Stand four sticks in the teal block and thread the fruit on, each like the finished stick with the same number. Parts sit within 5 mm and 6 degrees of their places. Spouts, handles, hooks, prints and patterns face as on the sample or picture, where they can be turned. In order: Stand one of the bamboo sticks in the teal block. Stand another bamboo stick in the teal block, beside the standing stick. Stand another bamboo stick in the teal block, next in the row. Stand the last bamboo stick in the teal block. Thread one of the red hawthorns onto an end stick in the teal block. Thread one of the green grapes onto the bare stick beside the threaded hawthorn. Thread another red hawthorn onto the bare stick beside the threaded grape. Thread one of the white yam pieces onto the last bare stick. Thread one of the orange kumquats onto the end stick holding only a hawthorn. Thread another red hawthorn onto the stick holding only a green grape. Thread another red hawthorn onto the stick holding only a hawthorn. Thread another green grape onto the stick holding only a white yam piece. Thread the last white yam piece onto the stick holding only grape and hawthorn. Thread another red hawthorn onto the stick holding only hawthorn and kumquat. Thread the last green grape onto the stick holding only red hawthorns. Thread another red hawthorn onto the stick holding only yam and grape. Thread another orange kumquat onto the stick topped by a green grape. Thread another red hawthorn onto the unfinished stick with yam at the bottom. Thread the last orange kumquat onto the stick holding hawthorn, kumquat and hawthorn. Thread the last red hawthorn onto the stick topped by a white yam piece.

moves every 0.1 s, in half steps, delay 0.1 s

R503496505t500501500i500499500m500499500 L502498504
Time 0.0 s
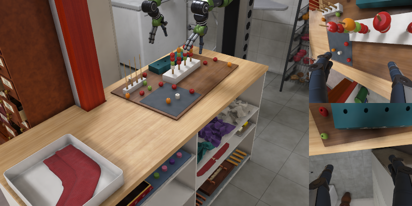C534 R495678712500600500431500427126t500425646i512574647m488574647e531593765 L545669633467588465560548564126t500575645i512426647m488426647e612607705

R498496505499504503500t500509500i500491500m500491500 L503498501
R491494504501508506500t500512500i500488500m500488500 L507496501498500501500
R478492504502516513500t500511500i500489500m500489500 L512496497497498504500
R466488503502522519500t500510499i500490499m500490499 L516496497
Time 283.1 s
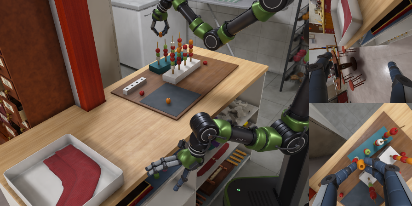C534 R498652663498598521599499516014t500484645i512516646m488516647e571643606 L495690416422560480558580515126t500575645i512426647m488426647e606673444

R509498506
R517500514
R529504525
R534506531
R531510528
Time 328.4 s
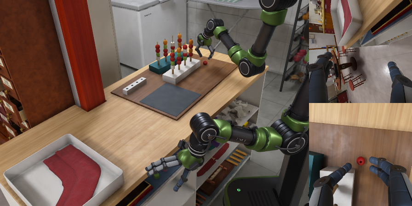C534 R568697669511598517588499452041t500470646i512528647m488528647e613672579 L495690415422560480558580515126t500575645i512426647m488426647e606673444

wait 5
R501498499
hold
hold
R501510499t500502500i500498500m500498500
R501524499501498499500t500506499i500496499m500496499
R500538497t500502500i500498500m500499500
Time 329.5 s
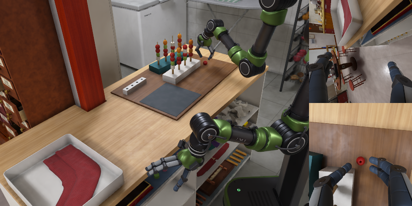C534 R568698669511598517588499452039t500471646i512528647m488527647e613672579 L495690415422560480558580515126t500575645i512426647m488426647e606673444

R500542497t500505499i500496499m500496499
R503538497t500501500i500499500m500499500
R503528497t500499500
R501516499t500498500
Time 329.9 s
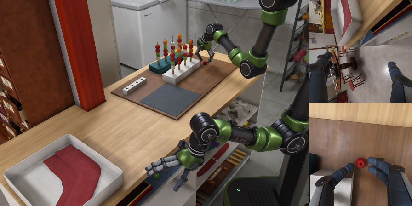C534 R567704669512598518588498453032t500476645i512525646m488525646e614673577 L495690415422560480558580515126t500575645i512426647m488426647e606673444

hold
hold
hold
Rt500503500i500497500m500497500
Rt500504500i500496500m500496500
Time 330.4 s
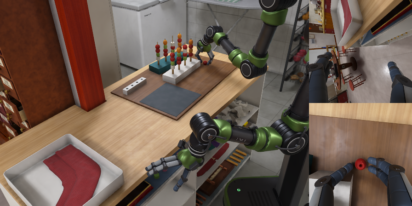C534 R567706669512598518588498453034t500474645i512525646m488525646e614673576 L495690415422560480558580515126t500575645i512426647m488426647e606673444

Ri500496500m500496500
Rt500504500i500496500m500496500
Rt500504500i500496500m500496500
Rt500504500i500496500m500496500
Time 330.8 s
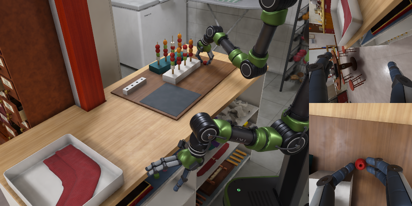C534 R567706669512598518588498453026t500478645i512521646m488521646e614673576 L495690415422560480558580515126t500575645i512426647m488426647e606673444

Rt500504500i500496500m500496500
Rt500499500i500499500m500496500
Rt500501500m500499500
Rt500504499i500497499m500498499
